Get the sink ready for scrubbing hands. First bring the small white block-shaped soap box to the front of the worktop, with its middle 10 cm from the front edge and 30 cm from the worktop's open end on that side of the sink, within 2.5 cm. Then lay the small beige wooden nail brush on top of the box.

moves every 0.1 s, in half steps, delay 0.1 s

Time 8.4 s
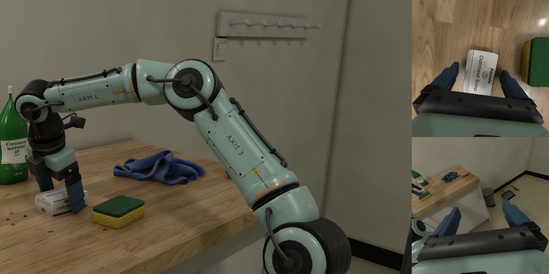C513 R633559461455536582589509544094e631512349 L433600505511593534579512440093e498533469

hold
L500498500
L500488500500500500494
L500474500
L500456500
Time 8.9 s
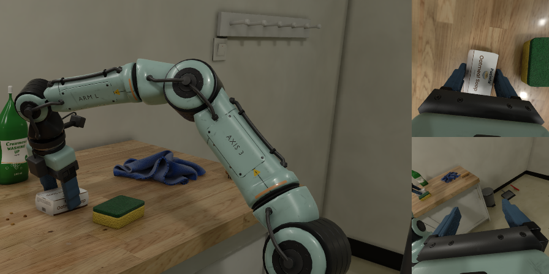C513 R633559461455536582589509544094e631512349 L433599505511593534579512440063e498533469

L500446500
L500450500
L500464500
L500480500
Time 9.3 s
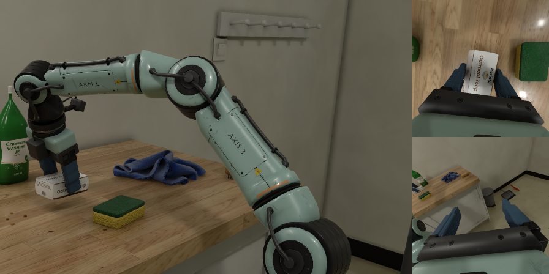C513 R633559461455536582589509544094e631512349 L432590505511594534579512440063e499531468

hold
hold
hold
L520498506
L544496513
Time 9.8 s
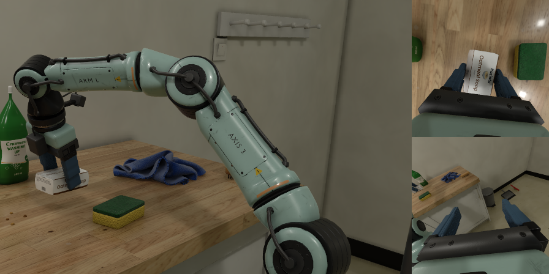C513 R633559461455536582589509544094e631512349 L432588505511593534579512440063e499531468

L576492523
L600490530
L617490533
L624492535
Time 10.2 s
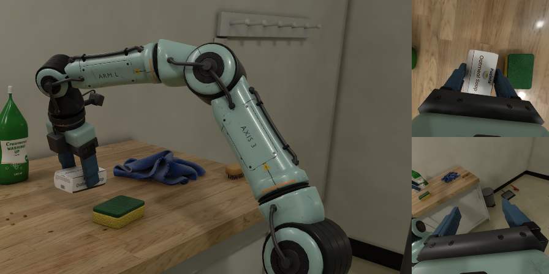C513 R633559461456536582589509544094e631512349 L441588508511593534579512440063e508524467

L626494536
L626496536
L626498536
L624498535
